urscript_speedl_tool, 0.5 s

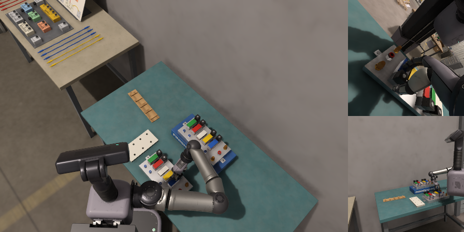R 80 1390 471, 3 100 -3, -75 0 -67, 51, tips 12 7 104, 20 70 105, 5 70 105, -8 34 54. Base. Camera 2323, 3 86 51, 100 -4 0

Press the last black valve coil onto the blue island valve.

speedl(in_tool([0.006, 0.019, -0.115, 0.00, -0.03, 0.00]), a=5)
rq_move(98)
set_thumb([0.000, 0.003, 0.000])
set_index([0.000, 0.000, 0.000])
set_middle([0.000, 0.000, 0.000])
set_ring([0.000, 0.000, 0.000])
set_base([0.000, 0.000, 0.000])
